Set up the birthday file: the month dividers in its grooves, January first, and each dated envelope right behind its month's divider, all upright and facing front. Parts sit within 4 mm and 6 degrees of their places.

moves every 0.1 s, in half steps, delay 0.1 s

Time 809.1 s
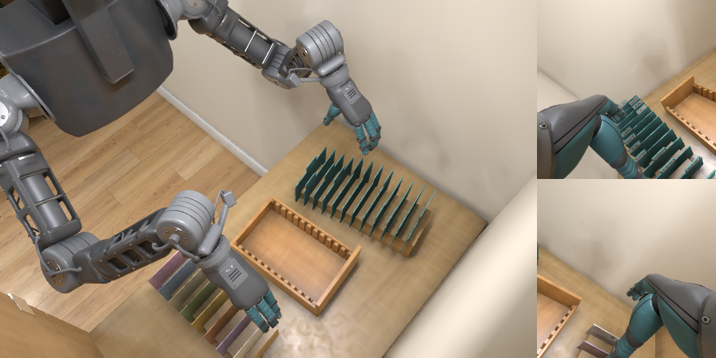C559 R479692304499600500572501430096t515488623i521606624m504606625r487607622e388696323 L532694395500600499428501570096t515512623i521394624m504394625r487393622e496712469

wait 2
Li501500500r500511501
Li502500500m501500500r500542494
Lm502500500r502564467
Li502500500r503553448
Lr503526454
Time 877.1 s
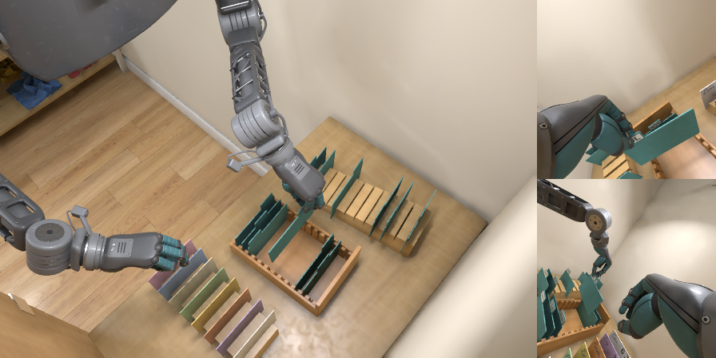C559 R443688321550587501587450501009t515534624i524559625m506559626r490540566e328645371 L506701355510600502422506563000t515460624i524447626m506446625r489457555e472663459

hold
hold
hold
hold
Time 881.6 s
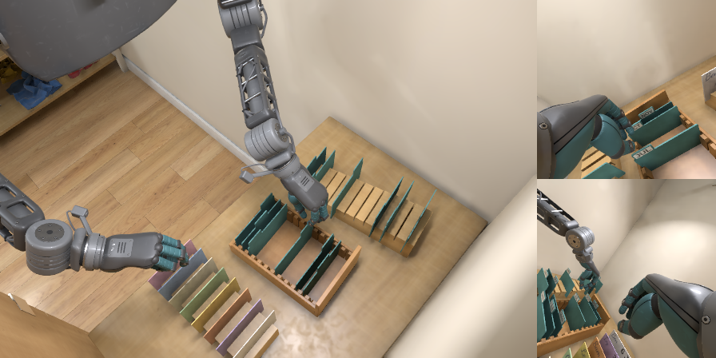C559 R443688321550587501587450501009t515534624i524559625m506559626r490540566e328646371 L508721357505600492421509560008t515465624i524441626m506441625r490460566e472662465

L528508527e500496516
L549510548503498505500e492494525
L564510570505498507500e487492534
L580506585505498505500e485490542
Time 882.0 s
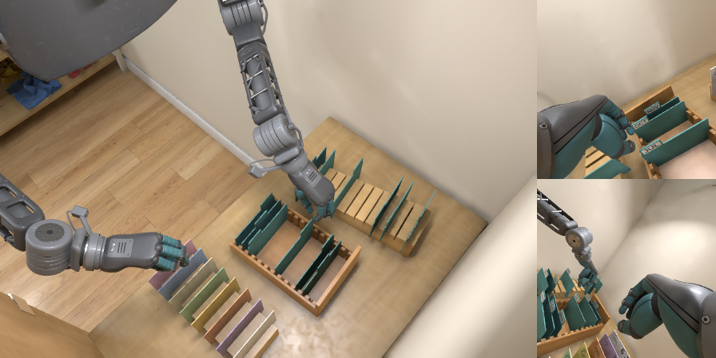C559 R443688321550587501587450501009t515534624i524559625m506559626r490540566e328646371 L515723364503600494420506559008t515465624i524441626m506441625r490460566e471661470

L586502598504498503500e485486546
L588496602502498500500e483484546
L584490602500498498500e483482544
L573486592501498496500e486484538
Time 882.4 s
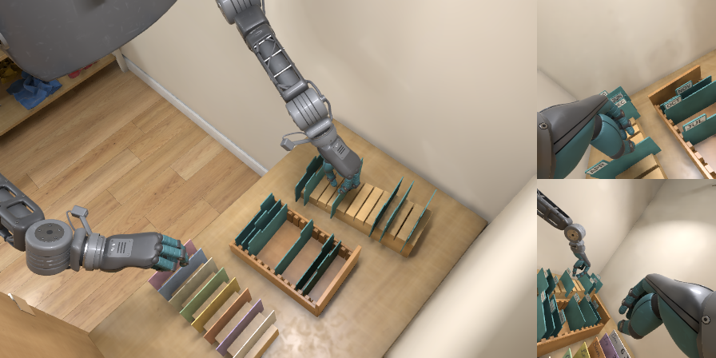C559 R443688321550587501587450501009t515534624i524559625m506559626r490540566e328646371 L533722385501600496419503559008t515465624i524441626m506441625r490460566e468657479

L558484573501498494500e489486531
L537488548501498494500e493492519
L517494523e495496507
Le498500502
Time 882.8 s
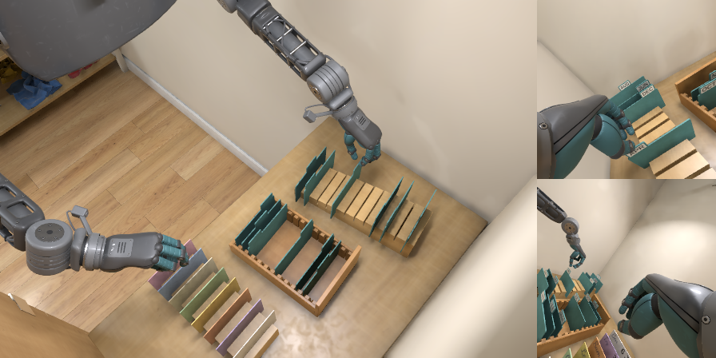C559 R443688321550587501587450501009t515534624i524559625m506559626r490540566e328646371 L544719399505600496419506558008t515465624i524441626m506441625r490460566e467655484

hold
hold
L500502500
L500510500
L500520500
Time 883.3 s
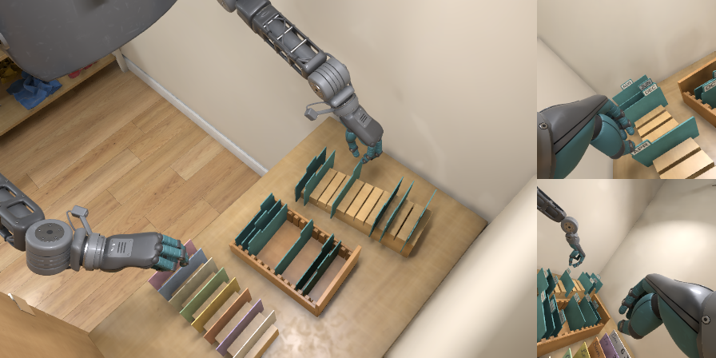C559 R443688321550587501587450501009t515534624i524559625m506559626r490540566e328646371 L544719399505600497418506558008t515465624i524441626m506441625r490460566e467655484

L500532498
L502540498
L500532500
L500518500t500495500i500506500m500505500
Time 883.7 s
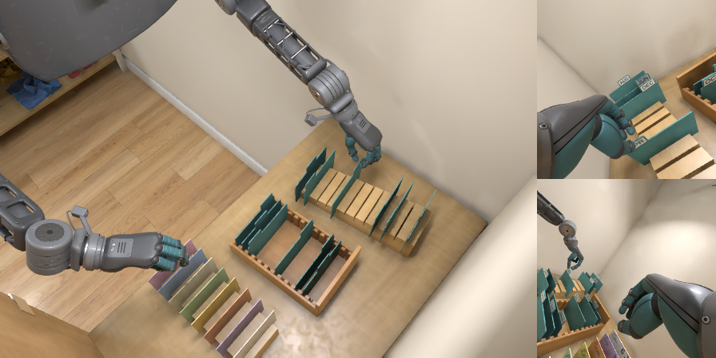C559 R443688321550587501587450501009t515534624i524559625m506559626r490540566e328646371 L544727399505600497418506557008t515465624i524441626m506441625r490460566e467657482

L500508500
L500506500t500495500i500507500m500505500
Lt500496500m500503500
Lt500495498i499503498m500501499
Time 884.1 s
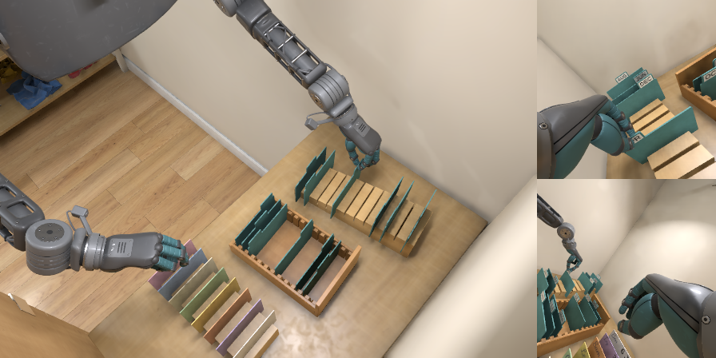C559 R443688321550587501587450501009t515534624i524559625m506559626r490540566e328646371 L544728399505600496418506558000t515461625i524446626m506446625r490460566e467657481

Lt501491496i498505497m499503498r500500497
Lt501488495i498506497m499504497
Lr500500497
Lr500500497
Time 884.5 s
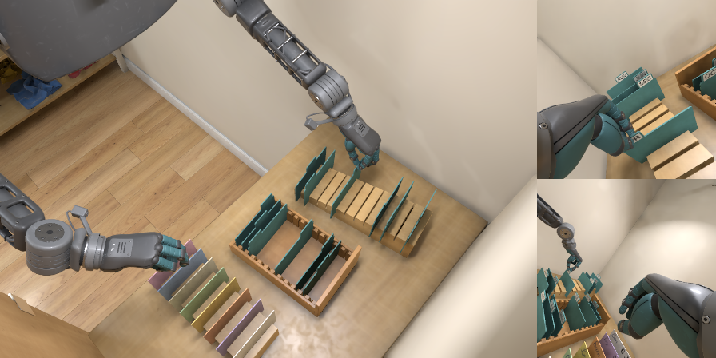C559 R443688321550587501587450501009t515534624i524559625m506559626r490540566e328646371 L544728399505600497418506557000t515460624i524447625m506446625r490460563e467657481

L500488500r500500497
L500466500
L498440500r500500497
L493420495
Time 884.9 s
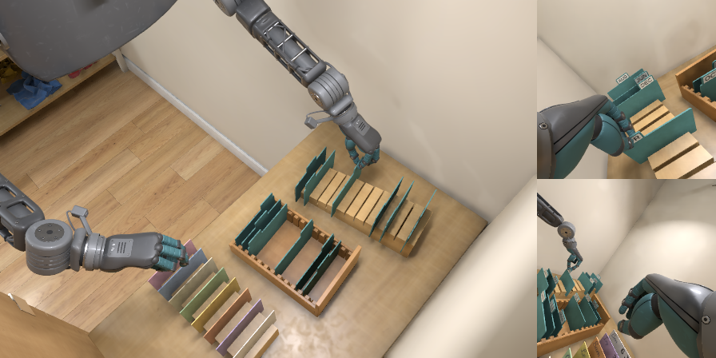C559 R443688321550587501587450501009t515534624i524559625m506559626r490540566e328646371 L544724399505600497418506557000t515460624i524447626m506446624r490460560e466656483

L478410485
L459410474502502500500r500499498
L441422463502502498500
L430434453502502498500
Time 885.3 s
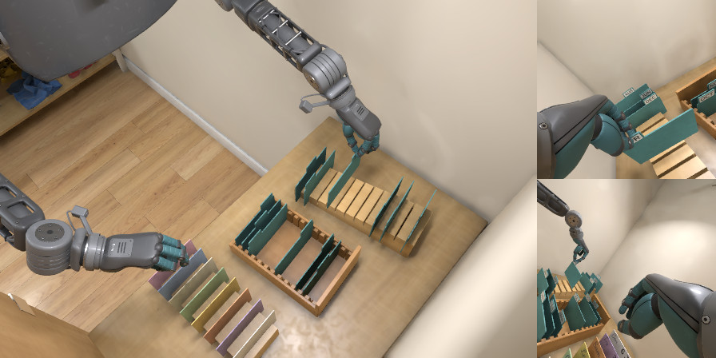C559 R443688321550587501587450501009t515534624i524559625m506559626r490540566e328646371 L538706395505600497419506558000t515460624i524447626m506446625r490459558e463656484

L419450445502504498500r500499499
L416462441504504499500e467512467
L414472440505504497500e487508476
L412480440505504497500e497508477
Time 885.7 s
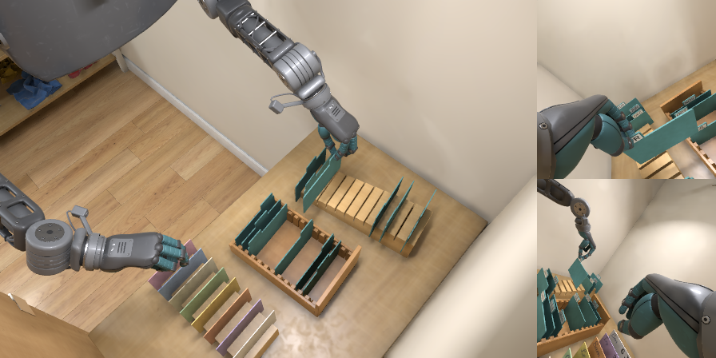C559 R443688321550587501587450501009t515534624i524559625m506559626r490540566e328646371 L521696383507600499420506560000t515460624i524447626m506446625r490458556e457658478

L412490440503504496500e508510477
L410502438502504498500e516512472
L417512445e518512472
L430522455502502498500e522510473
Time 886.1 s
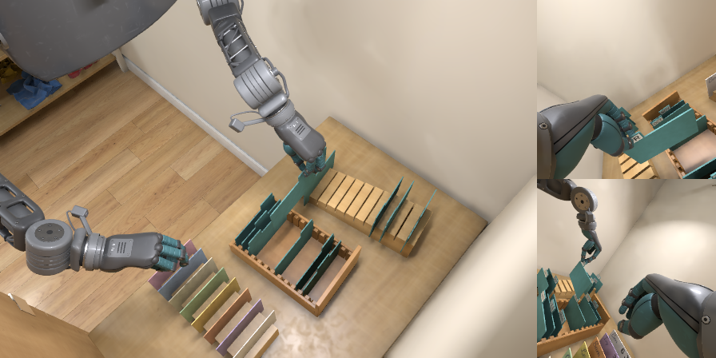C559 R443688321550587501587450501009t515534624i524559625m506559626r490540566e328646371 L505695372509600501422506562000t515460624i524447626m506446625r490458556e458659474

L450528468e523508481
L474526482e514504490
L489520492
hold
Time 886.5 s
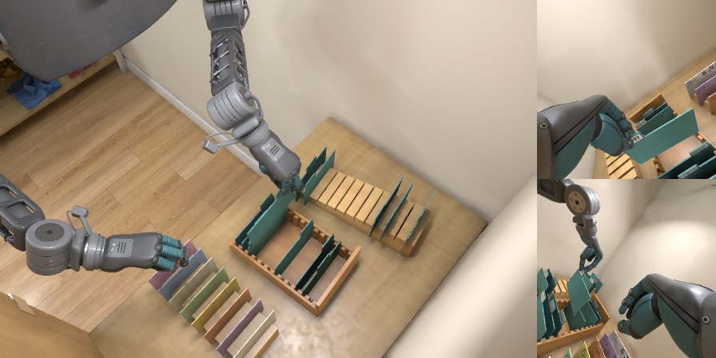C559 R443688321550587501587450501009t515534624i524559625m506559626r490540566e328646371 L494700365510599502422507563000t515460624i524447626m506446625r490458556e462661470

hold
hold
hold
hold
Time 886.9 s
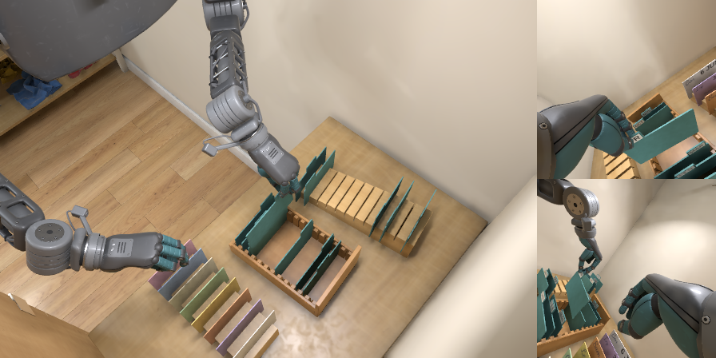C559 R443688321550587501587450501009t515534624i524559625m506559626r490540566e328646371 L494701365510600502422506563000t515460624i524447626m506446625r490458556e462661470

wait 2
L500514500500498498500
L500528500499494496500
L500548500
L500560500
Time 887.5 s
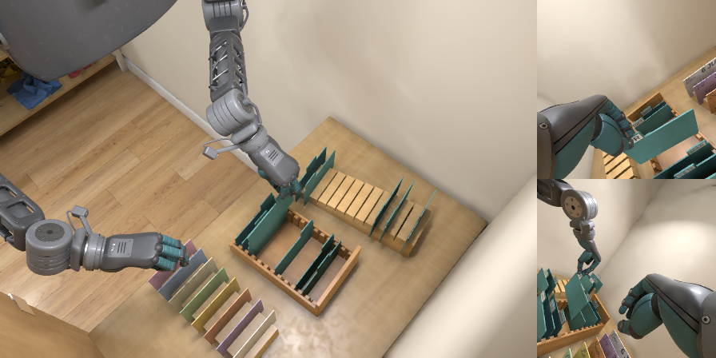C559 R443688321550587501587450501009t515534624i524559625m506559626r490540566e328646371 L494704365511599502421508561000t515460624i524447626m506446625r490458556e461661470

L502568498
L500564498
L498550498
L498534498
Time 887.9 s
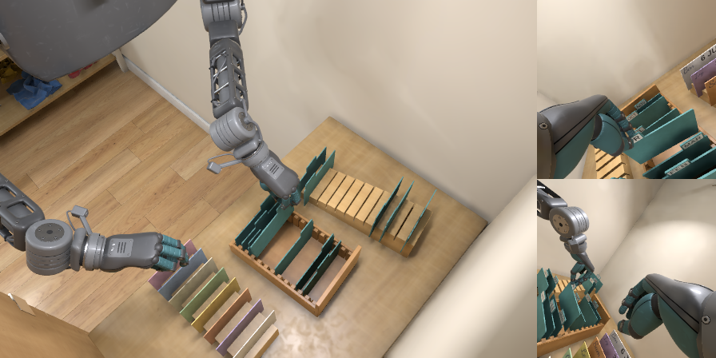C559 R443688321550587501587450501009t515534624i524559625m506559626r490540566e328646371 L494718364511599502421508561000t515460624i524447626m506446625r490458556e460661469

L504532503495500503500
L509536507493500507500
L512544516491500509500e518496517
L510546514490500511500e518496515
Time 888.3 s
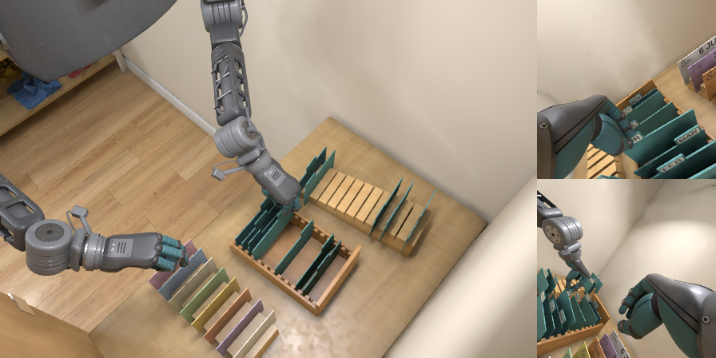C559 R443688321550587501587450501009t515534624i524559625m506559626r490540566e328646371 L495725365508600499421507560000t515460624i524447626m506446625r490458556e462661470

L509542509493500509500e513496508
L505530505495500505500e506498501
L502516500i498507498m500504499r500499499e502500500
hold
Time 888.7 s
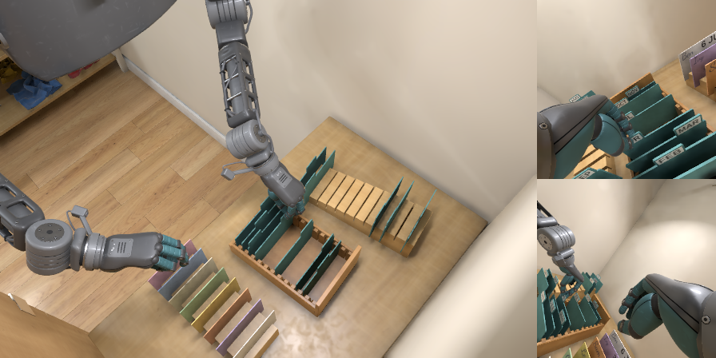C559 R443688321550587501587450501009t515534624i524559625m506559626r490540566e328646371 L496733367503600494420506560000t515460624i524447626m506446624r490458556e464660471

hold
L500500500
Lt501492498i499505498m500503499
Lt500497499i500502499m500501499
Lt500501500i500499500m500499500
L500500500t500503500i500497500m500497500
Lt500504500i500496500m500495500
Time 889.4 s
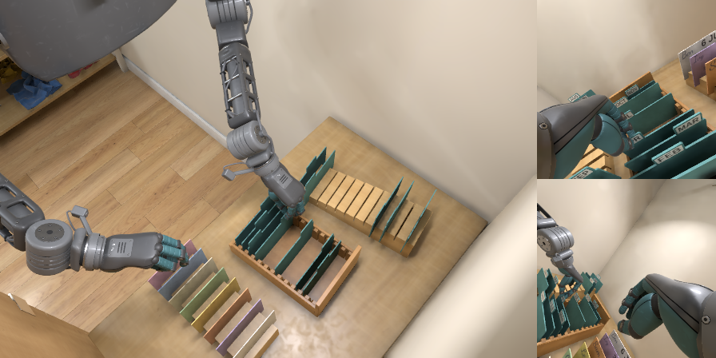C559 R443688321550587501587450501009t515534624i524559625m506559626r490540566e328646371 L496733367503600494420506560001t514462624i524446626m506446625r490457555e464661471

Li500496500m500496500
Lt500501500i500495500m500498500r500501503
Lt500501500i500497500r500501505
Lt501500500r500501505
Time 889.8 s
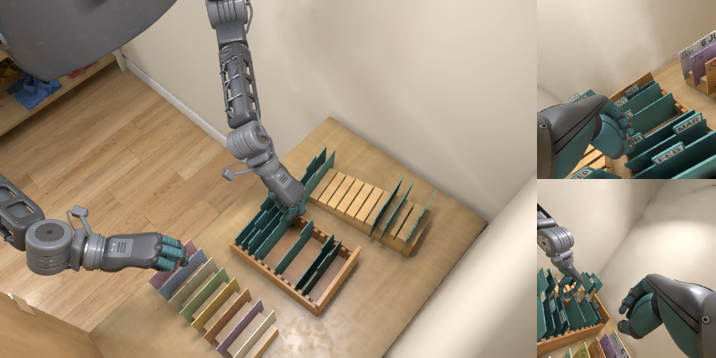C559 R443688321550587501587450501009t515534624i524559625m506559626r490540566e328646371 L496733367503600494420506560008t514465624i524442626m506442625r490457557e464661471

L500498500r500501505
L500494500m500499500r500501505
L500480500r500501505
L500462500r500501503
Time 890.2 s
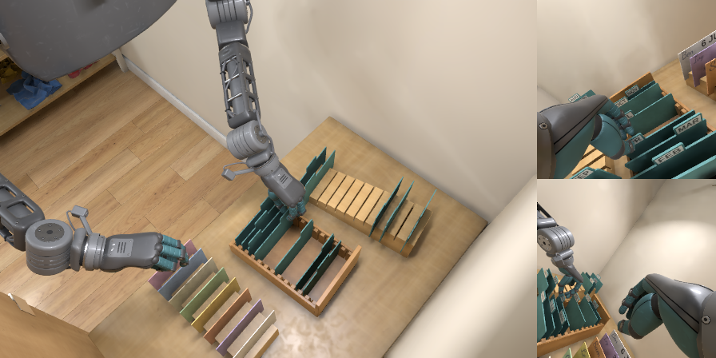C559 R443688321550587501587450501009t515534624i524559625m506559626r490540566e328646371 L496732367503600494420506560009t515465624i524441626m506441625r490459563e464660472

L500446500r500501502
L500442502
L500460502
L500484500
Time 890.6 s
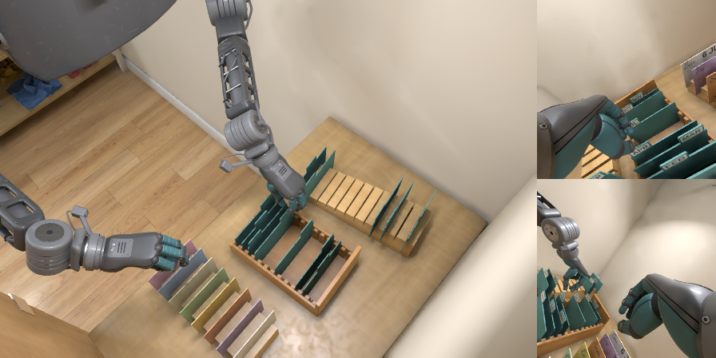C559 R443688321550587501587450501009t515534624i524559625m506559626r490540566e328646371 L496721367503600494420507560009t515465624i524441626m506441625r490460566e463660474

hold
hold
L502502502
L508504515500498502500
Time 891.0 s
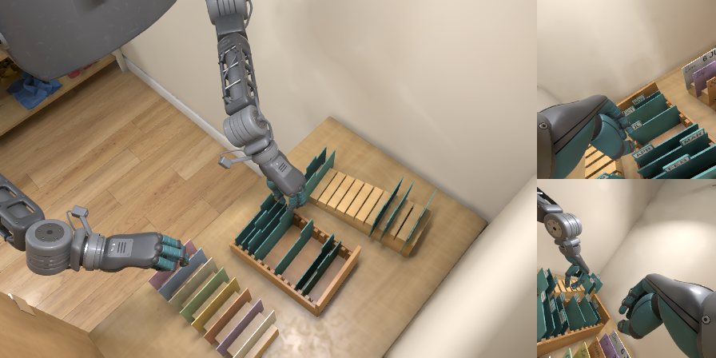C559 R443688321550587501587450501009t515534624i524559625m506559626r490540566e328646371 L496721367503600494420506560009t515465624i524441626m506441625r490460566e463660474

L520510541501498504500e488488528
L532514570501498504500e475480547
L544514596502496502500e466470562
L552508611e463464569
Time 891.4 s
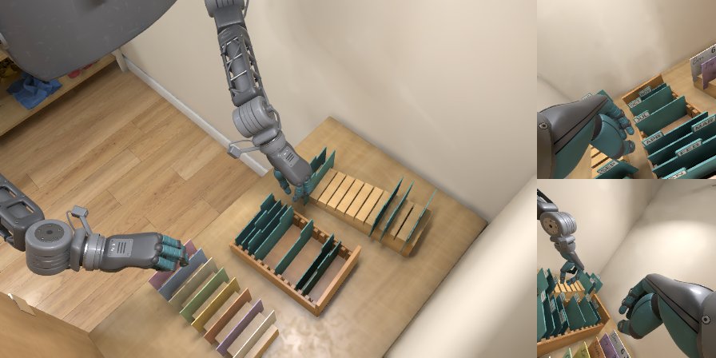C559 R443688321550587501587450501009t515534624i524559625m506559626r490540566e328646371 L502723380501600495419504559009t515465624i524441626m506441625r490460566e459656483

L555502616502498498500e463458567
L551496607503498496500e469458558
L542492585503498494500e477464545
L526494555501500494500e484476528
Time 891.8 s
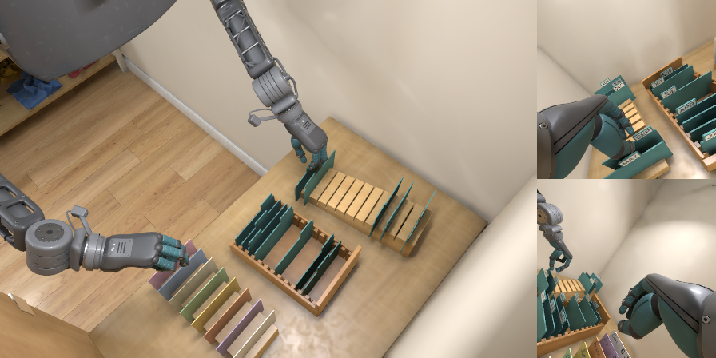C559 R443688321550587501587450501009t515534624i524559625m506559626r490540566e328646371 L512722400503600496418505558009t515465624i524441626m506441625r490460566e454649493

L511498524501500496500e492490513
Le497498504
L500500498
hold
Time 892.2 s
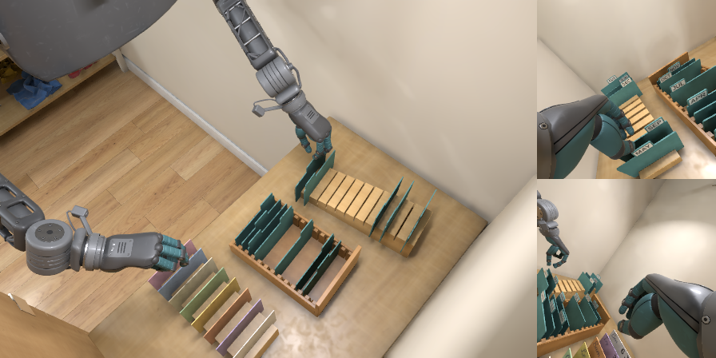C559 R443688321550587501587450501009t515534624i524559625m506559626r490540566e328646371 L514722405505600496419506558009t515465624i524441626m506441625r490460566e452646497

hold
L498510500
L498522500
L498538498
L498548498
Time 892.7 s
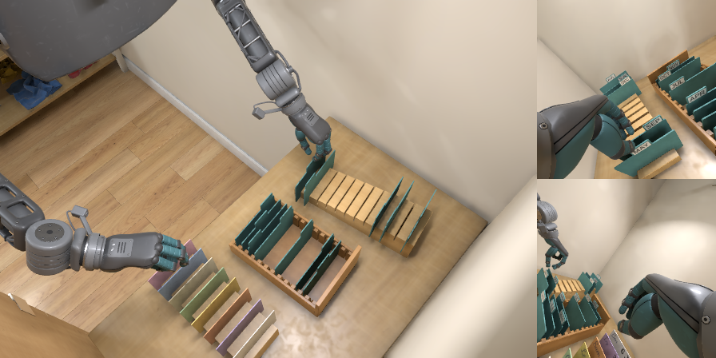C559 R443688321550587501587450501009t515534624i524559625m506559626r490540566e328646371 L514725405505600496419506558009t515465624i524441626m506441625r490460566e452647496

L498542498
L500526500t500497500i500505499m500503500
L502512500t500495500i500506499m500504500
L500506502i500506500m500504500
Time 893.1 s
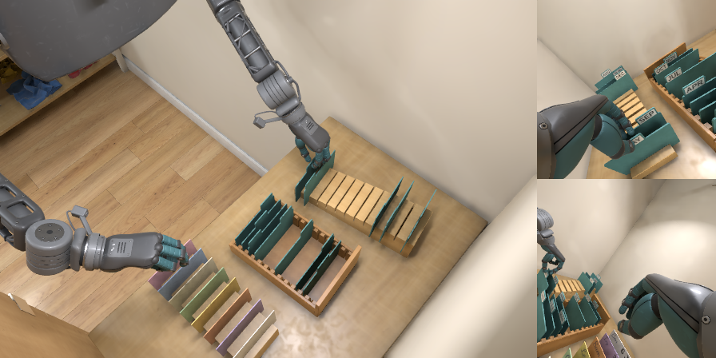C559 R443688321550587501587450501009t515534624i524559625m506559626r490540566e328646371 L514732405505600496419506558004t515463624i524444625m506443625r490460566e451649493

Lt500496500i500504500m500505500
Lt500501500i500499500m500505500
Lt500499500i499501500m500502500
L500502500t500494498i499503499m500500499r500500499
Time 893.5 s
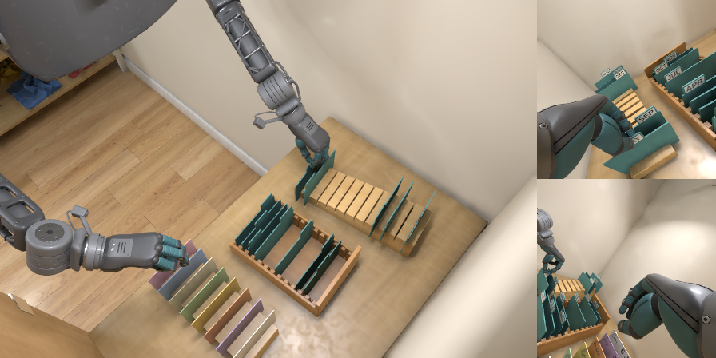C559 R443688321550587501587450501009t515534624i524559625m506559626r490540566e328646371 L514733405505600496419506558001t515462625i524446625m506447626r490460566e451649493

Lt501488496i499506498m500501498r500500497
Lt501486495i499507497m500504497
L500498500t501488496r500500497
L500480500r500500497
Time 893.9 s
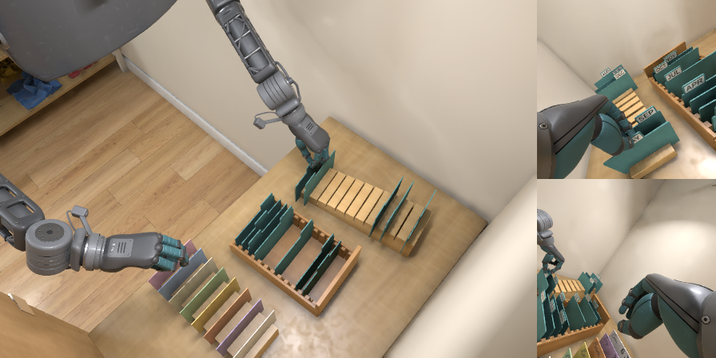C559 R443688321550587501587450501009t515534624i524559625m506559626r490540566e328646371 L514733405505600496419506558000t515459624i524447625m507446625r490460563e451649492

L500454500i498506498
L500426498r500500497
L497404491
L489396478498502502500r500499497
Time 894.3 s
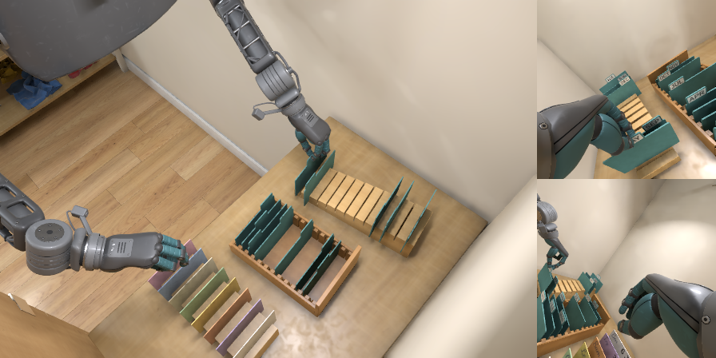C559 R443688321550587501587450501009t515534624i524559625m506559626r490540566e328646371 L513719404505600496419506558000t515459624i524447626m507446625r490460560e451646497

L484396461497502504500e511498506
L475412440495504503500e511516481
L468428418493504503500r500499498e505534456
L460454405493504505500e496544433
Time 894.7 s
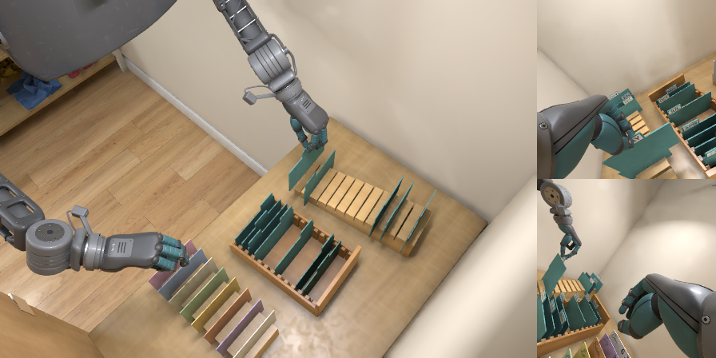C559 R443688321550587501587450501009t515534624i524559625m506559626r490540566e328646371 L509701392503600493420507559000t515459624i524447626m507446625r490459557e453649494

L457472396493504505500e494548418
L456492392495504505500r500499499e504544418
L455504394495504505500e526540423
L462512405495504503500e542530436
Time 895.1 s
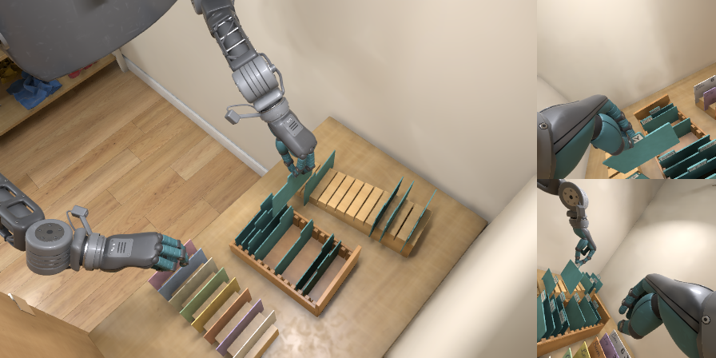C559 R443688321550587501587450501009t515534624i524559625m506559626r490540566e328646371 L499698370499599489421506561000t515459624i524447626m507446625r490458556e454658477

L468518420496502501500e551524447
L476518442e542514462
L485514463e530508474
L492508485
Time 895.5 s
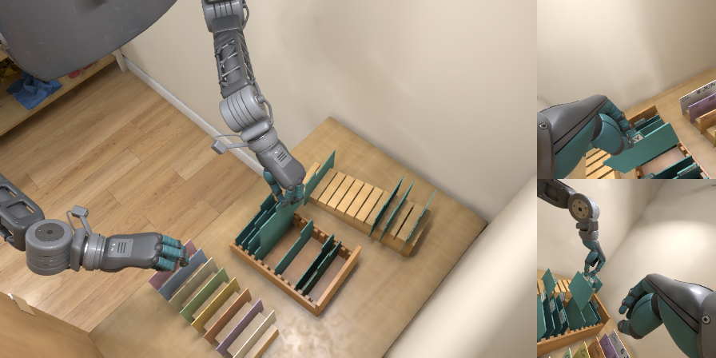C559 R443688321550587501587450501009t515534624i524559625m506559626r490540566e328645371 L494701357498599487421507561000t515459624i524447626m507446625r490457556e462661468

L497504495
hold
L500500500
hold
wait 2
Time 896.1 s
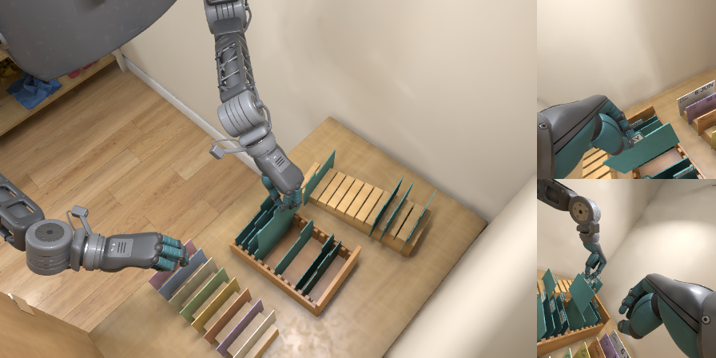C559 R443688321550587501587450501009t515534624i524559625m506559626r490540566e328645371 L494702356498599487421506561000t515459624i524447626m507446625r490457556e463661468

L502514500498498502500
L504530501496496501500
L504548503496496501500
L502560500
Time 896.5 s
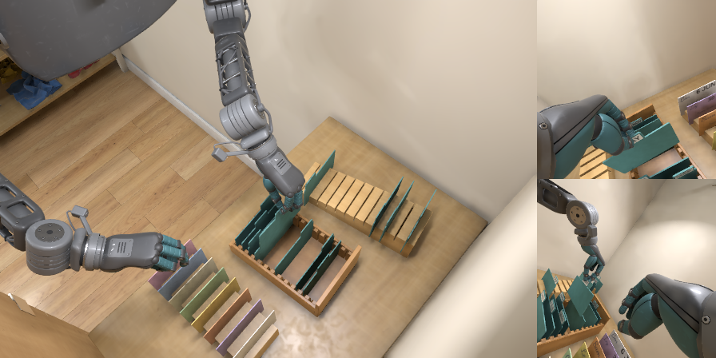C559 R443688321550587501587450501009t515534624i524559625m506559626r490540566e328645371 L494707356497599485420507560000t515459624i524447626m507446625r490457556e462661468

L500568500
L500564498
L502550500
L504534503e509502497
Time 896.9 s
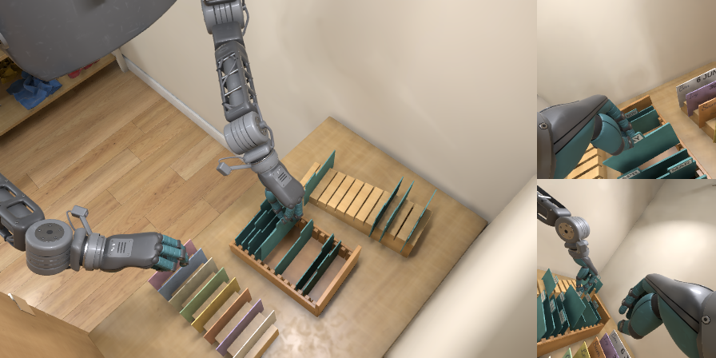C559 R443688321550587501587450501009t515534624i524559625m506559626r490540566e328645371 L494720356497599485420507560000t515459624i524447626m507446625r490457556e461661467

L498530498505500497500e519504493
L495532493509500493500e527506482
L490538486511500492500e529506472
L490540486511500492500t502489496e527506468
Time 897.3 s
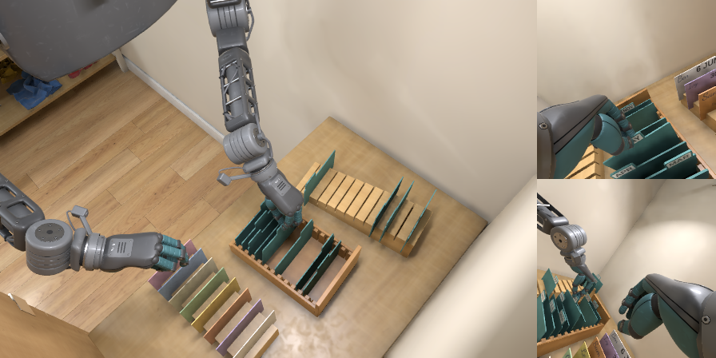C559 R443688321550587501587450501009t515534624i524559625m506559626r490540566e328646371 L494727355501599490420507560000t515459624i524447626m507446625r490457556e466662464

L493534491509500493500e516504472
L497526495
L498516500
L500506498
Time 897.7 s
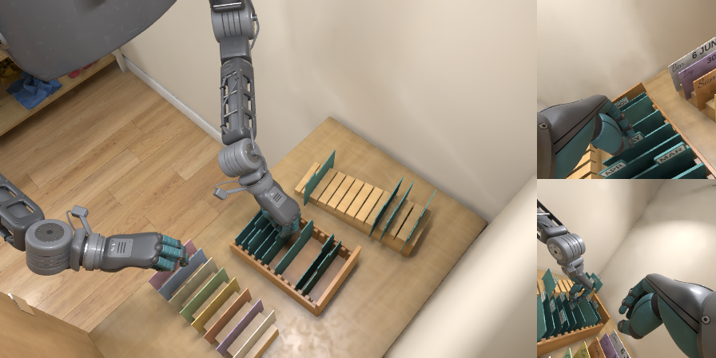C559 R443688321550587501587450501009t515534624i524559625m506559626r490540566e328646371 L492733354504600494421507560000t515459624i524447626m507446625r490457556e468663460

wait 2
Lt502492497i499505498m499503499
Lt501497499i500502499m500501499
Lt500501500i500499500m500499500
Lt500503500i500496500m501497500
Lt500504500i500496500m500496500
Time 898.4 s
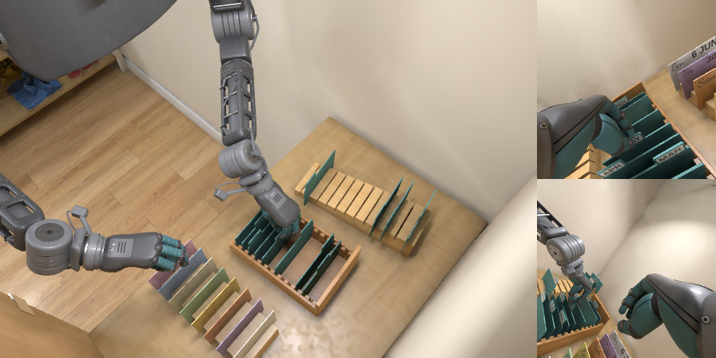C559 R443688321550587501587450501009t515534624i524559625m506559626r490540566e328646371 L493733354504600494421507560001t515462624i524446625m507445625r490457556e468663460

Lm500497500
Li500497500r500500501
L500500500502500500500r500502505
Lr500501505
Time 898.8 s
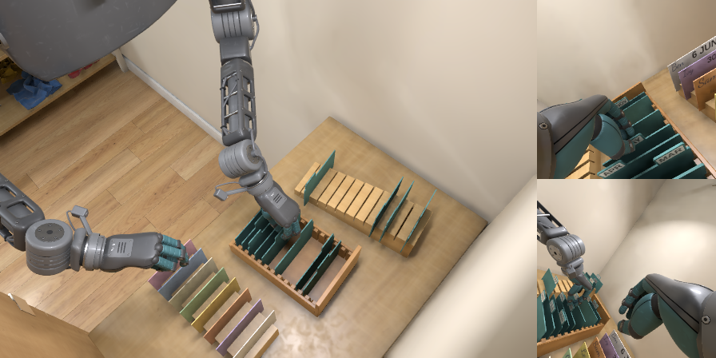C559 R443688321550587501587450501009t515534624i524559625m506559626r490540566e328646371 L493733354504600494421506560008t515465624i524442625m507442625r490458557e468663460

L500498500m500499501r500501505
L500494502r500501506
L506476503
L520458503
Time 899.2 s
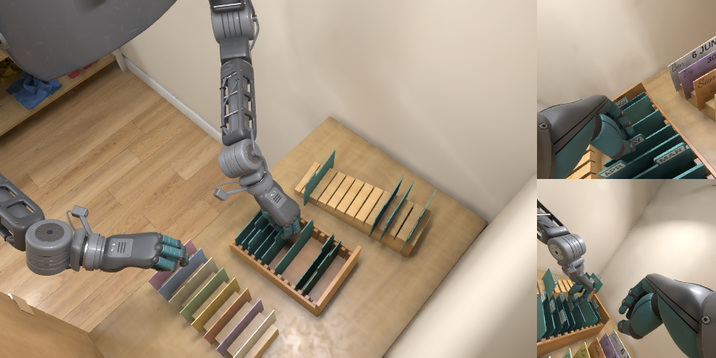C559 R443688321550587501587450501009t515534624i524559625m506559626r490540566e328646371 L493731354504600495420506560008t515465624i524441625m507441626r490460564e468663460

L552454502
L583460502500498500500r500500501
L601468503
L600474505e561492499
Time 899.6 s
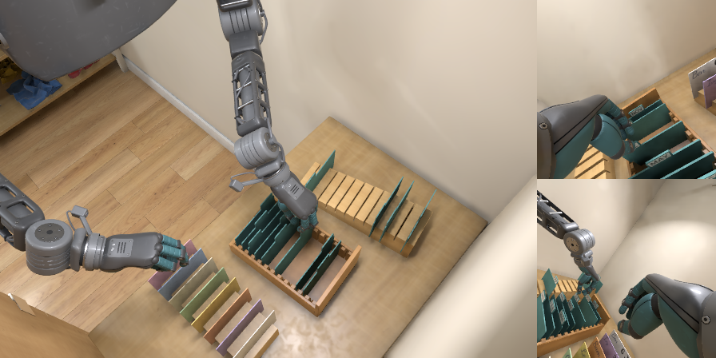C559 R443688321550587501586450501009t515534624i524559625m506559626r490540566e328646371 L508722355504600495420506560008t515465624i524441625m507441626r490460566e475662462

L602478505502498498500e561490497
L604480506
L604482506
L604484506502498500500
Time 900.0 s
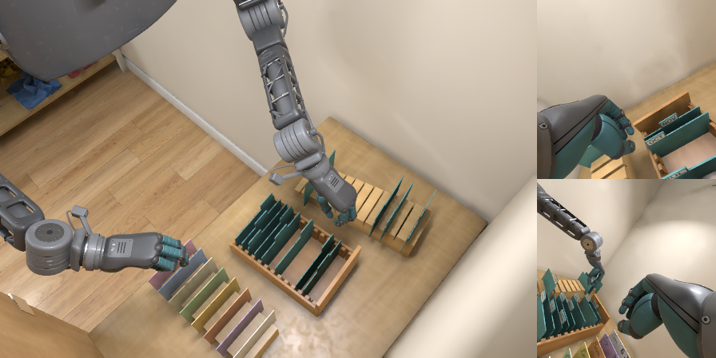C559 R443688321550587501587450501009t515534624i524559625m506559626r490540566e328646371 L529718356504600495419506559008t515465624i524441625m507441626r490460566e487660461

L604486506
L602488505
L592490506
L576492503500498498500
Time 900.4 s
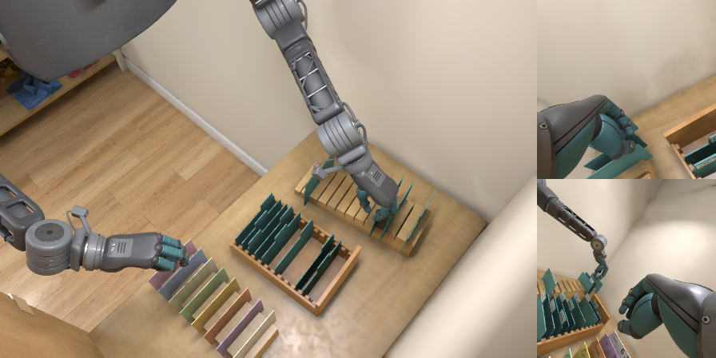C559 R443688321550586501586450501009t515534624i524559625m506559626r490540566e328646371 L550715357504600496419506558008t515465624i524441625m507441626r490460566e497657458

L552496502
L534498503e521490495
L516500500
hold
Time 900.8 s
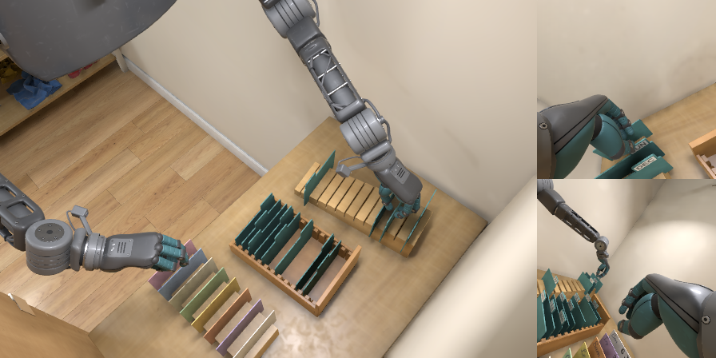C559 R443688321550587501587450501009t515534624i524559625m506559626r490540566e328646371 L558715358505600497419506558008t515465624i524441625m507441626r490460566e501655457

hold
hold
hold
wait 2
L500518502
